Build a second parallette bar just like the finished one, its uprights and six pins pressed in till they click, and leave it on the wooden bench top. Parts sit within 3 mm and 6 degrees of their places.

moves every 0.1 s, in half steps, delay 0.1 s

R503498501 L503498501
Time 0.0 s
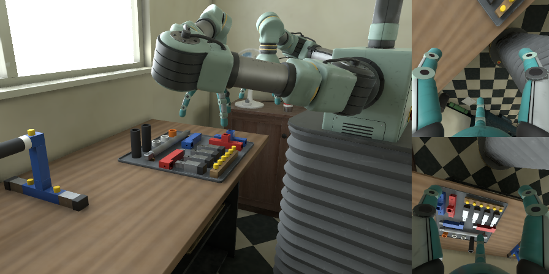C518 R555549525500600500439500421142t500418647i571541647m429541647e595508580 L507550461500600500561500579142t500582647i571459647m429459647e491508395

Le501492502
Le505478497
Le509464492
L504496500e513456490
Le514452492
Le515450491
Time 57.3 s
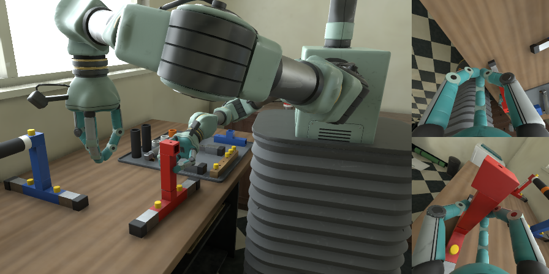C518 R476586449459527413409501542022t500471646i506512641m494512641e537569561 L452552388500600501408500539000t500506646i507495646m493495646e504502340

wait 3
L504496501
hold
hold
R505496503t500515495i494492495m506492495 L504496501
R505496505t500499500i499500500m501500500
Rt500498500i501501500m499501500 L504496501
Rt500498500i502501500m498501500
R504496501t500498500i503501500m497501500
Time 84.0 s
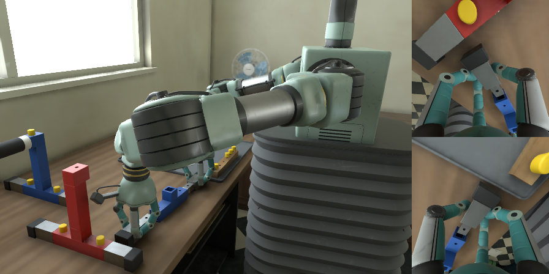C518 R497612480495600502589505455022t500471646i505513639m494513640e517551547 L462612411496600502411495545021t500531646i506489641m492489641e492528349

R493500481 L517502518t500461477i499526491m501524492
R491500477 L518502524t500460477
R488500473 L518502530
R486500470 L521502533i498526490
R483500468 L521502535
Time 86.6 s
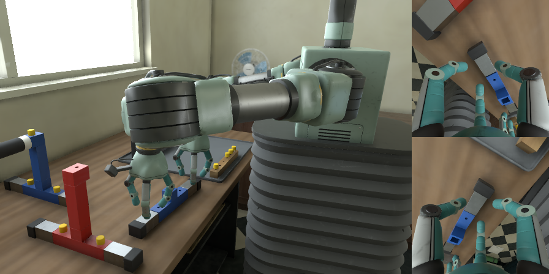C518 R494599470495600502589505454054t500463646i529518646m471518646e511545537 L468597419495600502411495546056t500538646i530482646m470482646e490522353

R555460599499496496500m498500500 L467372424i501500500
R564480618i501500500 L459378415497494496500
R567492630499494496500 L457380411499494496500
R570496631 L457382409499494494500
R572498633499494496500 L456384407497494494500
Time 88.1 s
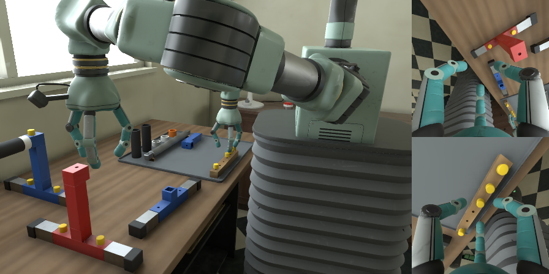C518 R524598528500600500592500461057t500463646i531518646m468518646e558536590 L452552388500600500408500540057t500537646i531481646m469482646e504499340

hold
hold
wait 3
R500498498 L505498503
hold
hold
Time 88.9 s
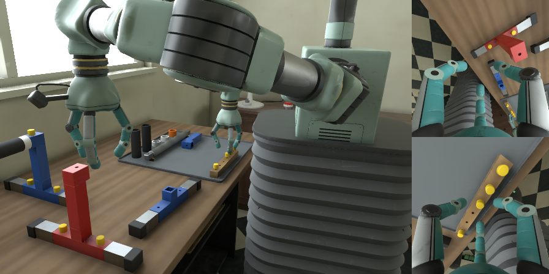C518 R524598528500600500592500461057t500463646i531518646m468518646e558536590 L452552388500600500408500540057t500537646i531481646m469482646e504499340

L502496502
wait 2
Rt500504500i497498500m503498500
Rt500511500i490494500m510495500
Rt500511500m510495500
Rt500503499i496498499m504498499
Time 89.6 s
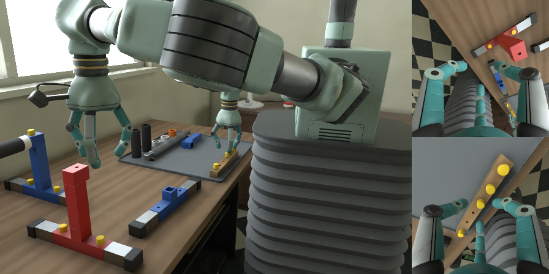C518 R524598528500600500592500461048t500468646i528516646m472516646e558536590 L452552388500600500408500540057t500537646i531481646m469482646e504499340

Rt500513495i483491493m517490493
Rt500502499i497499499m502498499
Rt500512496i485491493m515491493
Rt500497503i505503504m495503504
Rt500503500i495497499m506497499
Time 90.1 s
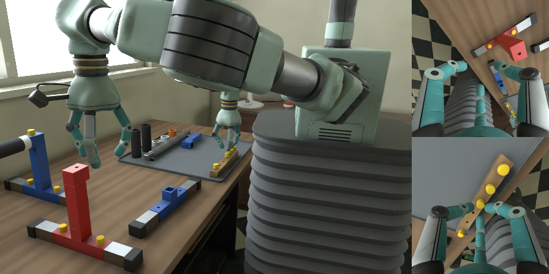C518 R524598528500600500592500461019t500480644i514508643m485508643e558536590 L452552388500600500408500540057t500537646i531481646m469482646e504499340

Rt500495503i508505504m492505504
R504500499
R504512499
R504526499
R504534501
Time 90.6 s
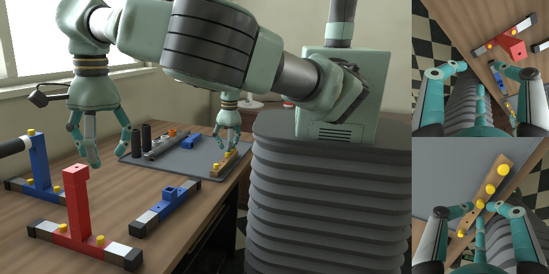C518 R524599528500600500592500461028t500478646i519511646m481511646e558537590 L452552388500600500408500540057t500537646i531481646m469482646e504499340

R504534501
R504524499
R502512500
hold
hold
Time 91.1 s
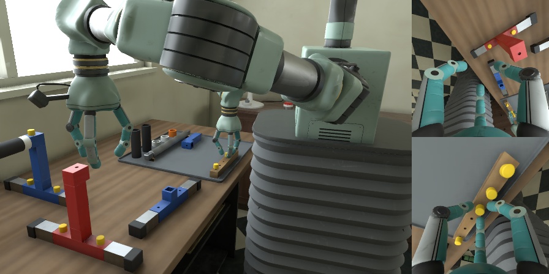C518 R525605528500600500592500461029t500478646i519512646m480512646e558540589 L452552388500600500408500540057t500537646i531481646m469482646e504499340

hold
Rt500508500i494496500m506496500
Rt500511500i491494500m509495500
Rt500505500i495497500m505497500
Rt500508496i489494494m511494494
Rt500519489i476486483m524486483
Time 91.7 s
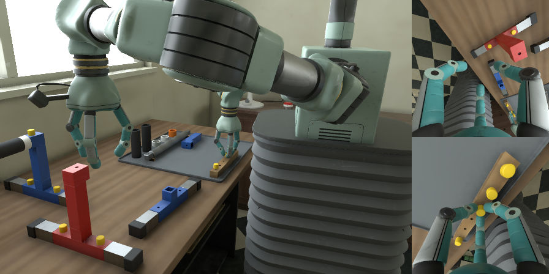C518 R524605528500600500592500461015t500485647i514508647m486508647e558540589 L452552388500600500408500540057t500537646i531481646m469482646e504499340

Rt500529480i465480470m535480470
R502484500t500529480i465480469m535480469
R502458500
R497432496500498500500
R490412487500496500500
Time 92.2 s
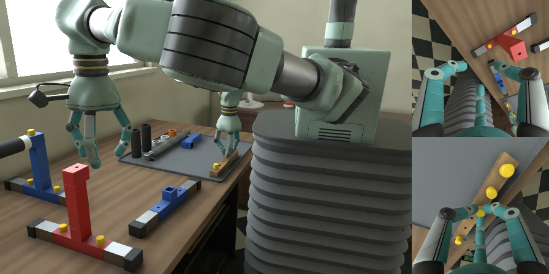C518 R524603528500600500592500460010t500488645i512506645m488507645e558539589 L452552388500600500408500540057t500537646i531481646m469482646e504499340

R473416468500492500500
R449438443500488500500
R428462420500484500500
R413478403500480500500
R408486392500478500500
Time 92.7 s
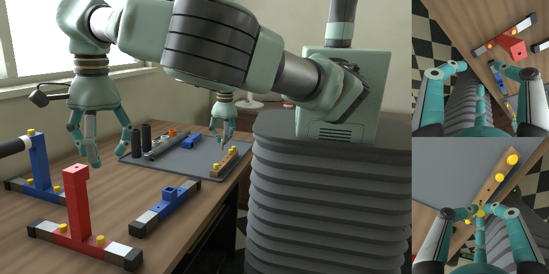C518 R518590521500600500594500466010t500488645i512506645m488507645e547532585 L452552388500600500408500540057t500537646i531481646m469482646e504499340

R409488386500476500500
R414490381500476500500
R421490376498476502500
R431492371498476502500
R438492365498476502500
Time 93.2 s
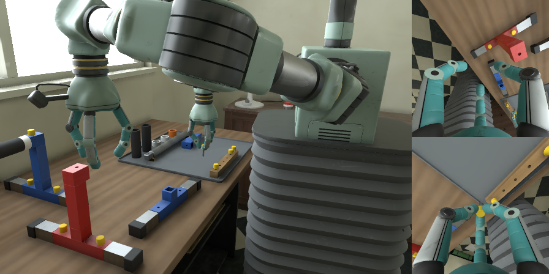C518 R500588499501600500598499481010t500488645i512506645m488507645e524530564 L452552388500600500408500540057t500537646i531481646m469482646e504499340

R448494362500476502500
R453494359500476502500
R460502364498476502500
R466514374498478502500
R475528400498482500500
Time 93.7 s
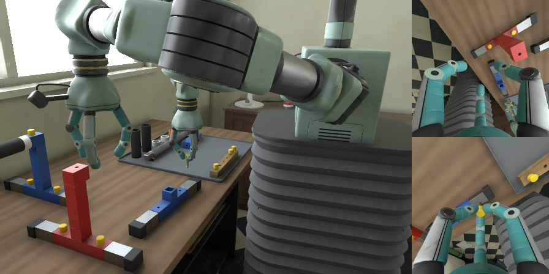C518 R488587472500600501600500497010t500488645i512506645m488507645e509529539 L452552388500600500408500540057t500537646i531481646m469482646e504499340

R487540435
R493538469
R499526490
hold
hold
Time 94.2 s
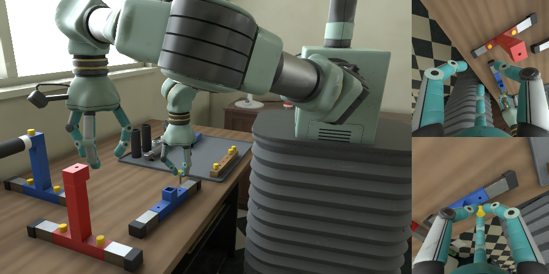C518 R485594459501600500600499505010t500488645i512506645m488507645e506532526 L452552388500600500408500540057t500537646i531481646m469482646e504499340

hold
hold
R502502502 Lt500496500i497503500m504502500
R502508502
R500514502500500498500 Lt500496500i497502500m504502500
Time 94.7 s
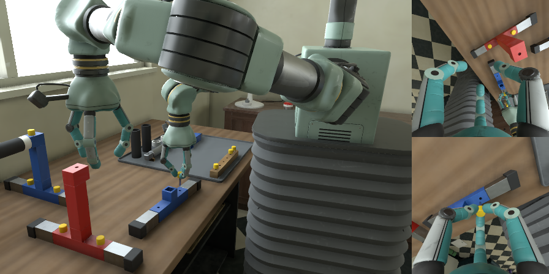C518 R484594458500600500600500505010t500488645i512506645m488507645e506533526 L452552388500600500408500540055t500536646i531482646m469482646e504499340

R500518502499500496500 Lt500496500i496502500m504502500
R500518502 Lt500496500m504502500
R500518502 Lt500496500i496502500m504502500
R502516502 Lt500496500i497502500m504503500
R502516502 Lt500496500i497502500
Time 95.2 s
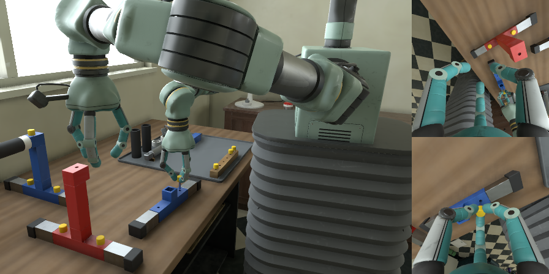C518 R484598458502600500600498505010t500488645i512506645m488507645e506535525 L452552388500600500408500540042t500529646i525485646m476485646e504499340

R502518502 Lt500496500i497502500m504503500
R502520502 Lt500496500i496502500m504502500
R502524502 Lt500496500m504502500
R502526502 Lt500496500i496502500m504502500
R502530502m534479469 Lt500496500m504502500
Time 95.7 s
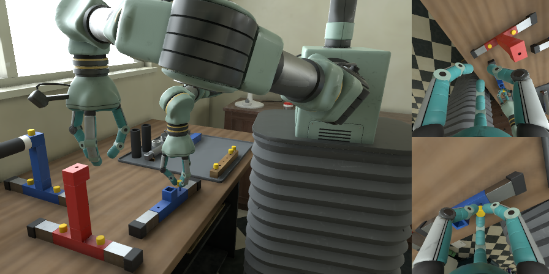C518 R484602459502600500600498505010t500488645i512506645m488507645e506538525 L452552388500600500408500540029t500522646i520488646m481489646e504499340

R502528502 L502498502t500496500i497502500m504502500
R502530502 Lt500496500i496502500m504502500
R502528502 Lt500496500m504503500
R502520500 Lt500496500i496502500m504503500
Lt500496500i496502500m504503500
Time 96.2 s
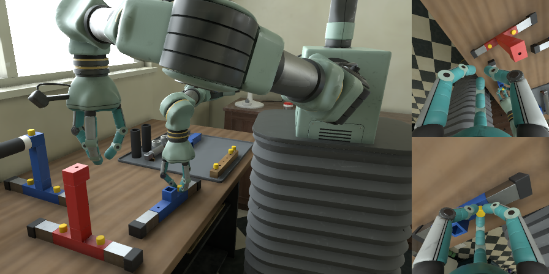C518 R484606459502600499600498505010t500488645i512507645m488507645e507540525 L452552388500600500408500540017t500516646i515491646m487492647e504499340

Lt500496500i496502500m504502500
Lt500496500i496502500m504502500
Lt500496500i496502500m505502500
Lt500496500i496503500m505503500
R502512502t500521487i472484479m528484479 Lt500496500i496503500
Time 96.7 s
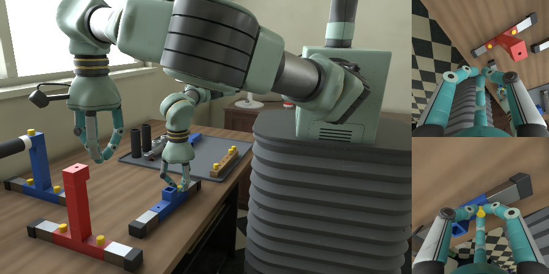C518 R484606459502600499600498505010t500488644i512507645m488507645e507540525 L452552388500600500408500540004t500510646i510494646m493496647e504499340

R502504502t500508496i489494494m511494494 Lt500495500i496503500
R502498502t500499500i500500501m499500500 Li495503500
R502496502t500498500i501501500m498501500 Lt500495498i494503497m507505496
Rt500497500i502501500m498501500 Lt500495497i494503496m507505496
Rt500496500i503501500m497501500
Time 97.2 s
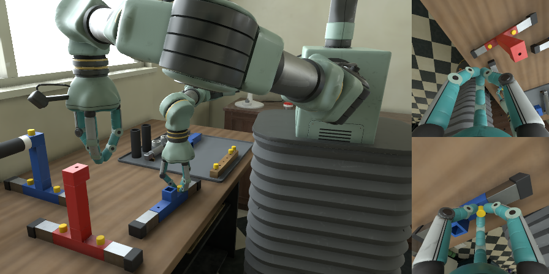C518 R484606459502600500600498505014t500486645i513508645m486509645e507540525 L452552388500600500408500540000t500507648i507496648m494496648e504499340

R504494501t500493501i505503501m495502501 Li494504497
R505472503i506503501m496502501e498492500 Lt500495498
R508450511500498500500t500495501
R519436534498492502500i502501501
R535436564498486502500m499501501
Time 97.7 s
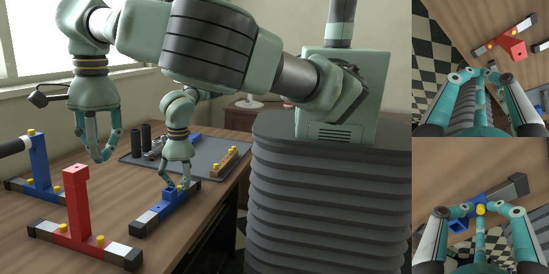C518 R484603459502600500600498505028t500479646i520511646m481511646e507539525 L452552388500600500408500540000t500507648i507496648m494496648e504499340

R554450593500478500500
R565466616500474500500 Lt500495497m507504496
R573478627500472500500
R575484631500470500500
R577486630500470500500t500500501 Lm506504496
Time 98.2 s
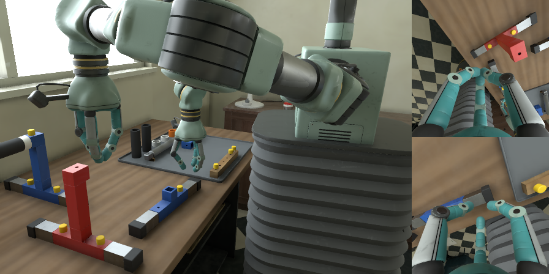C518 R493594476501600499598499519030t500477646i520511647m480512647e512532544 L452552388500600500408500540000t500507647i507496648m494496648e504499340

R577488630500470500500
R577490630500470500500
R576492633500470500500 Lt500496498
R578494632502468500500
R578496632502470500500 Lm506503497
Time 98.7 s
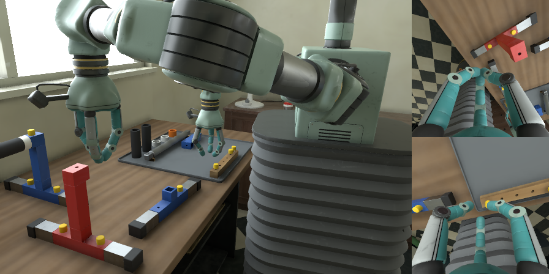C518 R508592501500600499592500538030t500477647i520511647m480512647e528528569 L452552388500600500408500540000t500507647i507496648m494496648e504500340

R577496630502470500500
R575500629500470500500
R572506621500472500500
R564514608500474500500
R548528580500482500500
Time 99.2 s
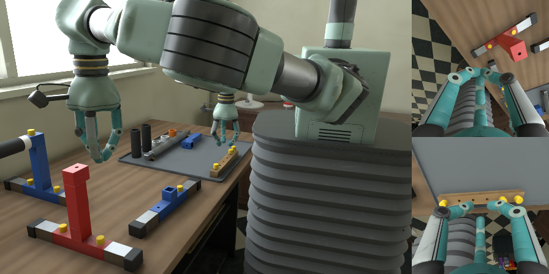C518 R522592527500600500583500557030t500477647i520511647m480512647e554524589 L452552388500600500408500540000t500507647i507496648m494496648e504500340

R529536548500488500500
R515532522
hold
hold
R502500502
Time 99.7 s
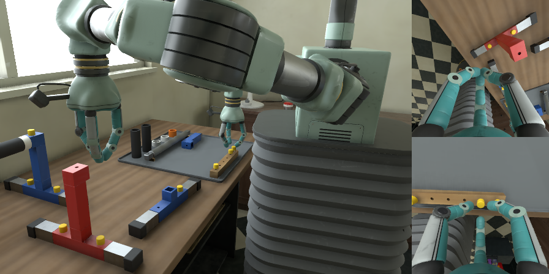C518 R528598537500600499577500564030t500477647i520511647m480512647e567526594 L452552388500600500408500540000t500507647i507496648m494496648e504500340

hold
hold
R502512500
R504526499
R504534499
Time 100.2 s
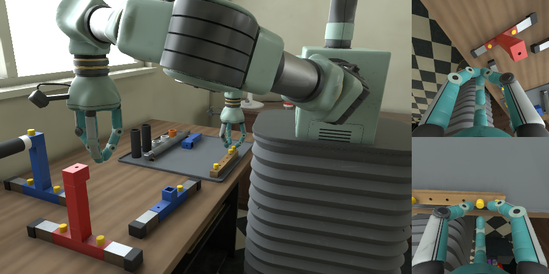C518 R528598538500600499577500563030t500477647i520511647m480512647e568526594 L452552388500600500408500540000t500507647i507496648m494496648e504500340

R504534499
R502524500
Lt500496497
hold
hold
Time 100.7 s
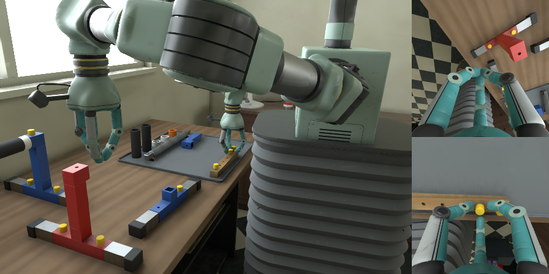C518 R528604538501600499577500563030t500477647i520511647m480512647e567529594 L452552388500600500408500540000t500507647i507496648m494496648e504500340

Lt500496498i495503497
hold
Rt500505500i496498500m504497500
Rt500509500i492495500m508495500 Lm505502497
Rt500509496i488493495m511493495
Rt500503499i497498499m503498499
Rt500503499i496498498m504498498
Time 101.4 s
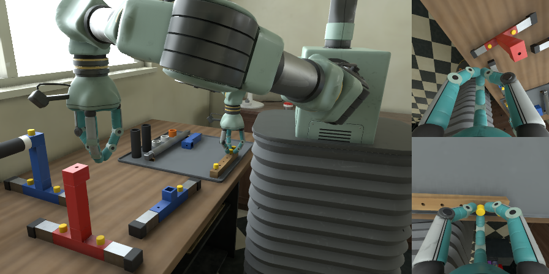C518 R528605537500600499577500563015t500485646i514508646m487508646e567529594 L452552388500600500408500540000t500508647i507497647m494496647e504500340

Rt500516493i481490489m519490489
Rt500527484i468482475m532482475
Rt500530479i464479467m536479467
R504492499
R502470500i465480468m535480468
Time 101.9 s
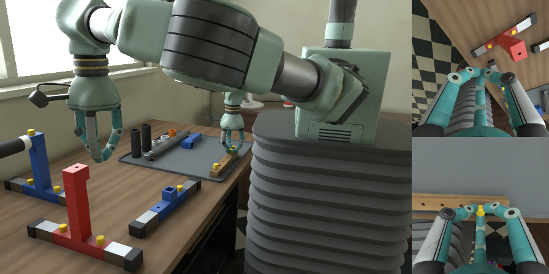C518 R528605537500600499577500563010t500487645i512507645m489507645e567529594 L452552388500600500408500540000t500508647i507497647m494496647e504500340

R502442498
R495420491
R482410476500498500500
R460428449500494500500
R436454422502488500500
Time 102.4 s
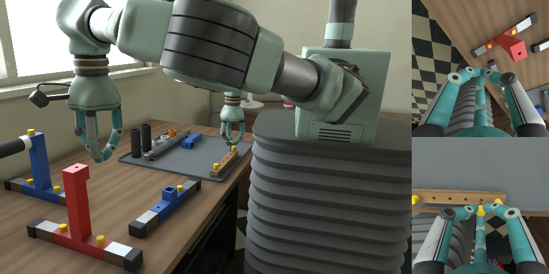C518 R528595536500600499577500563010t500488645i512507645m489507645e566525594 L452552388500600500408500540000t500508647i507497647m494496647e504500340

R419476401502486500500
R409486388500486500500
R406490382500486500500
R406490380498484502500
R410492378500484502500
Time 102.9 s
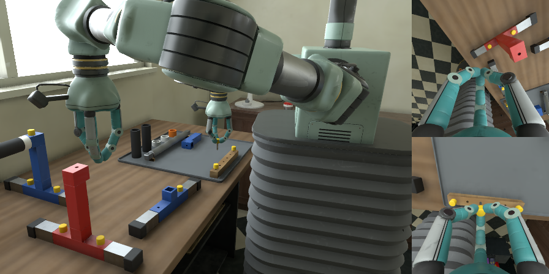C518 R512589518501600500572499570010t500488645i512507645m489507645e542522582 L452552388500600500408500540000t500508647i507497647m494496647e504500340

R413492375498484502500
R417492373500484502500
R423490370498484502500
R428490367500484502500
R434490364498484500500
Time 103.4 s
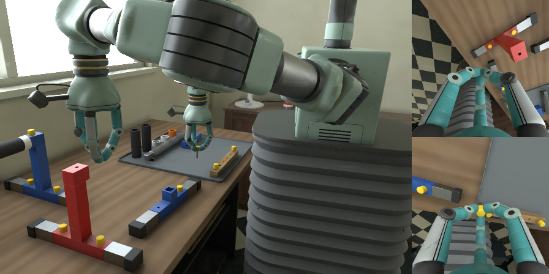C518 R494587494500600501564499577010t500488645i512507645m489507645e519521559 L452552388500600500408500540000t500508647i507497647m494496647e504500340

R439492361500484500500
R445492358498484502500
R451492356498484502500
R455490355498484502500
R457490355500484502500
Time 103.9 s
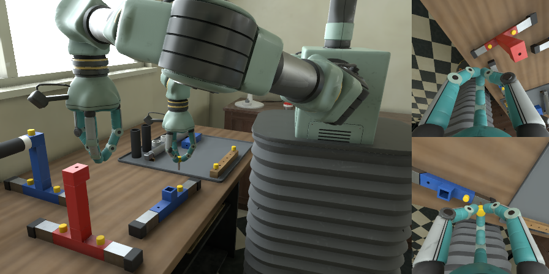C518 R482586466501600500555499584010t500488645i512507645m489507645e507520532 L452552388500600500408500540000t500508647i507497647m494496647e504499340

R459494356500484502500
R463510370500486502500
R470528391498488502500
R481544426498492502500 Li496503497
R490548461
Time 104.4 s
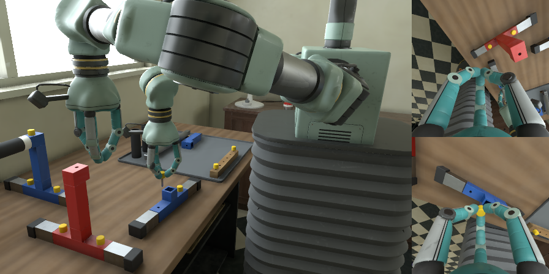C518 R473587439500600501546499589010t500488645i512507645m489507645e503520502 L452552388500600500408500540000t500508647i507497647m494496647e504499340

R498538486
hold
hold
Li495503497
hold
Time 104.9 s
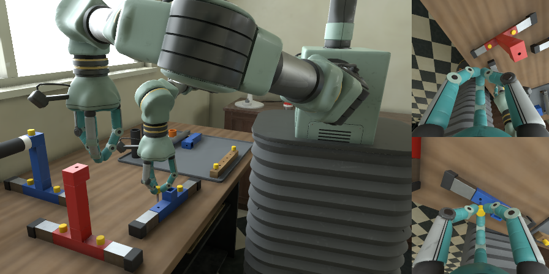C518 R471594434500600500544500590010t500488645i512507645m489507645e504525496 L452552388500600500408500540000t500508647i507497647m494496647e504499340

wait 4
R503496504
hold
hold
R504502501
R504508501
R504514501502500500500
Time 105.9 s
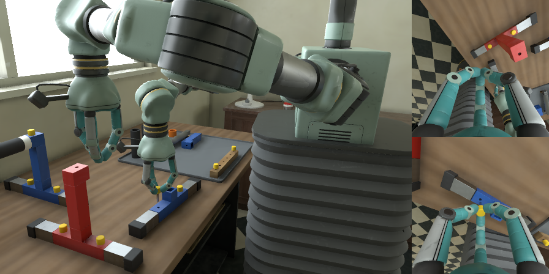C518 R471594434499600500544500590010t500488645i512507645m489507645e504525496 L452552388500600500408500540000t500508647i507497647m494496647e504499340

R504518501
R504518501
R504516501
R504514501
R504514501
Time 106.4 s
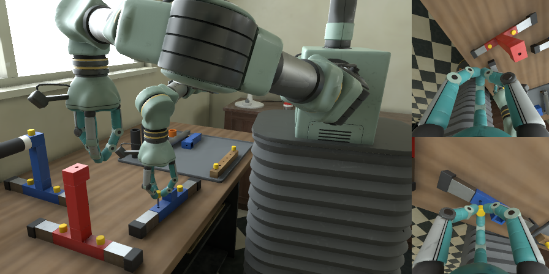C518 R472598434500600501544499590010t500488645i512507645m489507645e504527496 L452552388500600500408500540000t500508647i507497647m494496647e504499340

R504518501
R502520502
R502522502
R503530504
R503538504
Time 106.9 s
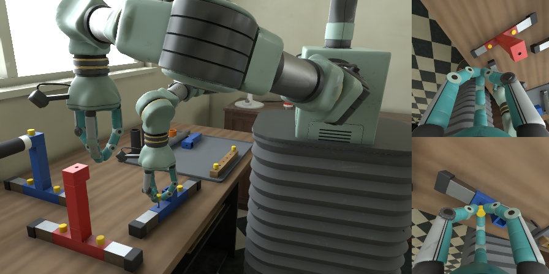C518 R472600434499600501544499590010t500488645i512507645m489507645e504529495 L453552388500600500408500540000t500508647i507497647m494496647e504499340

R503544504
R503550504
R505552505
Ri465481470m533480471 Lm504502497
R505542507
